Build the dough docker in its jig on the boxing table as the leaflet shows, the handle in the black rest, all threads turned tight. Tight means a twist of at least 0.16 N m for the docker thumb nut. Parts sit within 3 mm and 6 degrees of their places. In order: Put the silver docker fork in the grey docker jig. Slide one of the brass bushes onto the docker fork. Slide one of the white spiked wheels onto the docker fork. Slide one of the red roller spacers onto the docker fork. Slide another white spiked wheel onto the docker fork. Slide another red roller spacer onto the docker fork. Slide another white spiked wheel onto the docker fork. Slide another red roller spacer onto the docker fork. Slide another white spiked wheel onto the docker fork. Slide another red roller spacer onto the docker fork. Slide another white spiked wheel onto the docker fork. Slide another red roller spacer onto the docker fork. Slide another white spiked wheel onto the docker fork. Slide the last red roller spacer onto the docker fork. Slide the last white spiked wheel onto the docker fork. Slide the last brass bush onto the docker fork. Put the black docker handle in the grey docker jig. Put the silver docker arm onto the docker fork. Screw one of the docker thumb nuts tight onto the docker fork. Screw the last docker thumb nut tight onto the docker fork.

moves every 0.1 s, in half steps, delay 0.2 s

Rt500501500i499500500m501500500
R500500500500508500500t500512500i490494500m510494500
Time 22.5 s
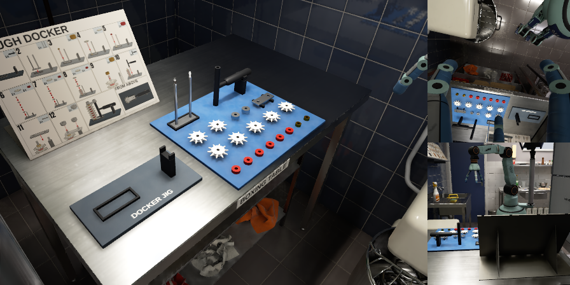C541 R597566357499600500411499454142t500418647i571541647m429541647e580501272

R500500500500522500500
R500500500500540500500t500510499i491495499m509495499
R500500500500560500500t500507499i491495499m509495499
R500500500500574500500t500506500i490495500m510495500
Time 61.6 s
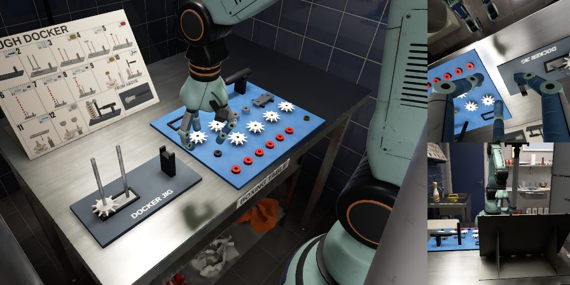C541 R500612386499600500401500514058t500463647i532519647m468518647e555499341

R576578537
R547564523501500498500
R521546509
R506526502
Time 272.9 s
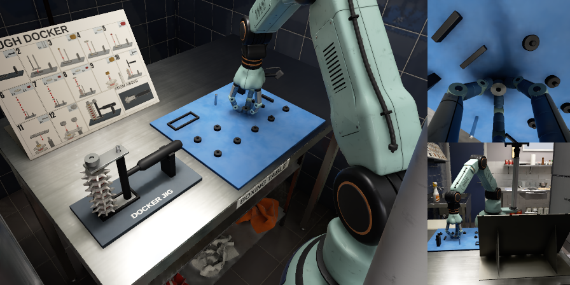C541 R530643462500600500463500407023t500481647i517510647m483510647e546527394

Ri489494494
R500498500m510494495
R500482500
R498460496i491494495
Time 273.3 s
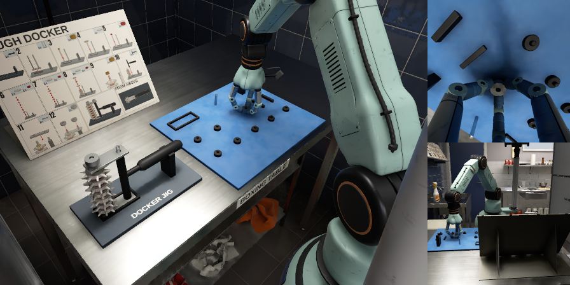C541 R530643462500600500463500407021t500481646i515509646m484509646e546528394

R484434480500496500500
R466418457500490500500
R444426428500482500500
R426442408498472499500
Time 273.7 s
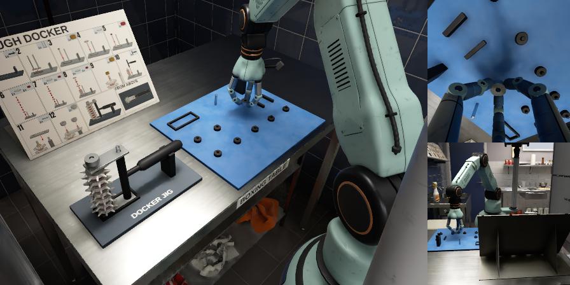C541 R527633459500600501465501406021t500481646i515509646m484509646e546523390

R420450399498462499500
R420452399497454501500
R420452399497448501500
R418452398497444501500
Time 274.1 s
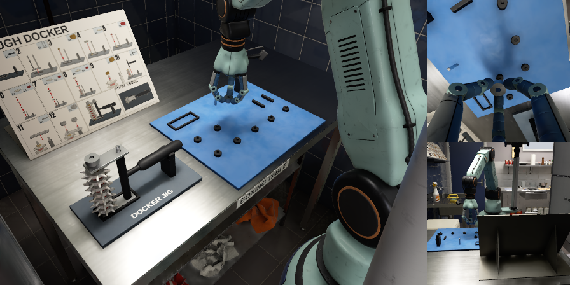C541 R511619439500600501488501401021t500481646i515509646m484509646e544512373

R418452398497442501500
R418452398497442501500
R418452398500440500500
R418456398500442500500t500509496i492493495
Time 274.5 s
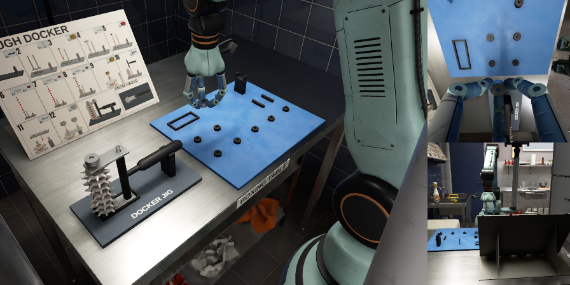C541 R494609417500600500529500404021t500481646i515509646m484509646e543506359

R421464402497448501500
R421474404497452501500
R423482405497458501500
R425488406497466501500
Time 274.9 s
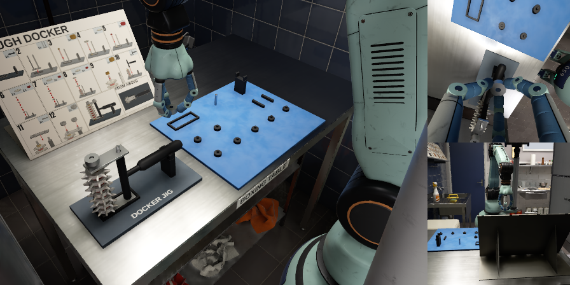C541 R477600395500600501565501424021t500481646i516509646m484509645e543504349

R427494410497476501500
R433498416499486502500
R447500438499494502500
R465500458m508493496
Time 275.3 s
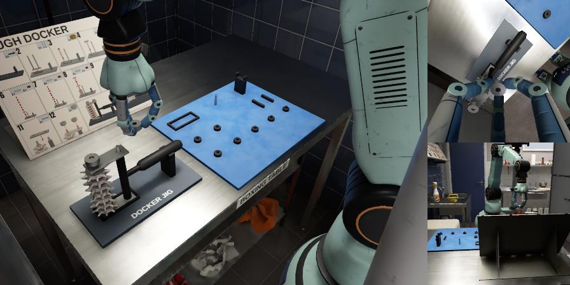C541 R461598375501600501580500440021t500481646i516509646m484509645e538504346

R481502478
R490500489
R496500495
hold
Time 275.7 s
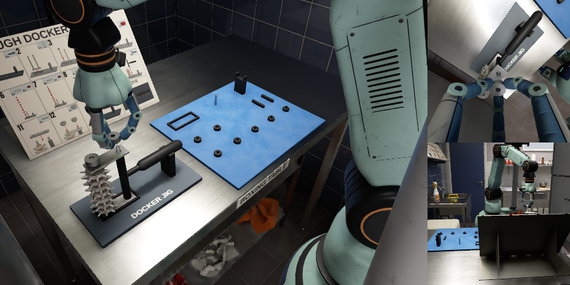C541 R455598367500600500581500442021t500481646i516509645m484509646e534506345

hold
hold
R501506506
R504510512
R505510515
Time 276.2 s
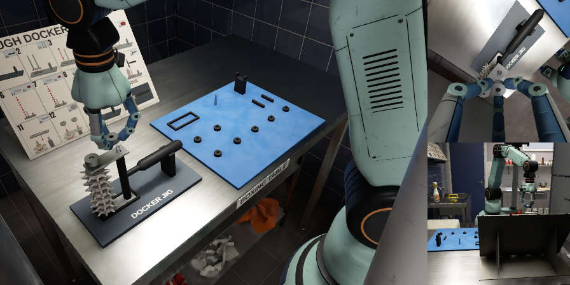C541 R454598366500600500581500442021t500481646i516509645m484509646e534506345

R503508514
R502508508
R501510503
R498512499i492494496m509493495
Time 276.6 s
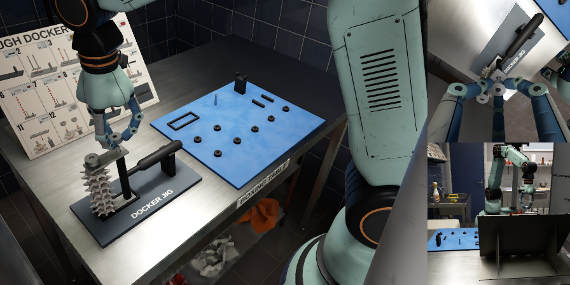C541 R455600369500600500581500442021t500481646i516509645m484509646e533506345

R499514497
R499514497
R500514500
hold
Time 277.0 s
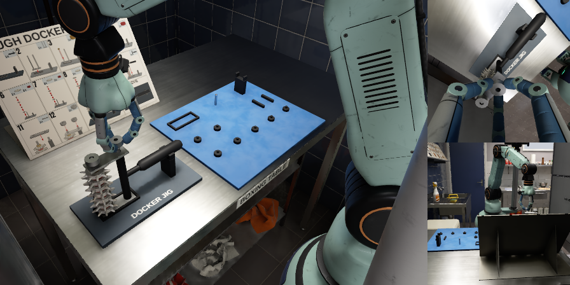C541 R455603369500600500581500442021t500481646i516509646m484509646e532507346

R500502500
R500502500
hold
R500502500500502500500
R500502500500514500500
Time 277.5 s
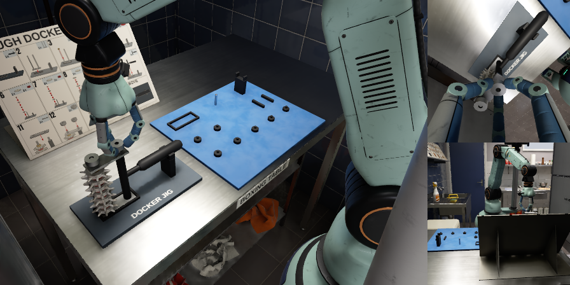C541 R455604369500600500581500442021t500481646i516509646m484509645e532507346

R500500500500532500500
R500500500500556500500
R500502500500576500500
R500502500500594500500
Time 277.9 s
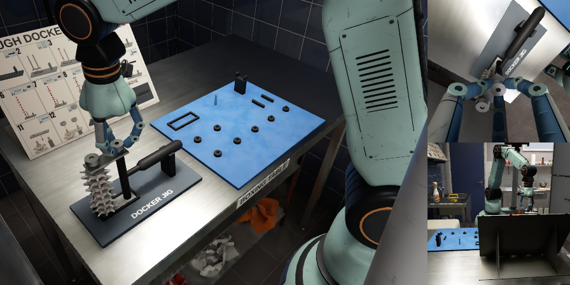C541 R455604369500600500574500432021t500481646i516509646m484509645e532507346

R500502500500608500500
R500502500499614502500
R500502500499616502500
R502502501500614500500
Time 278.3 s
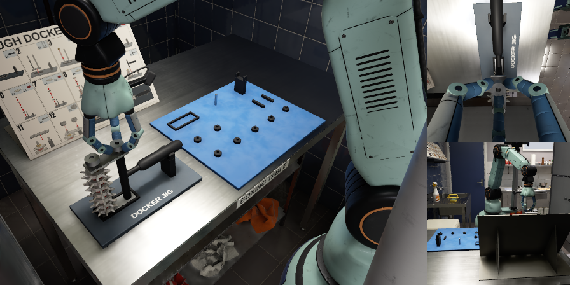C541 R455605369500600500514500401021t500481646i516509646m484509645e532507346

R500502500500614500500
R500502500500614500500
R502502501499616502500
R500502500499616502500
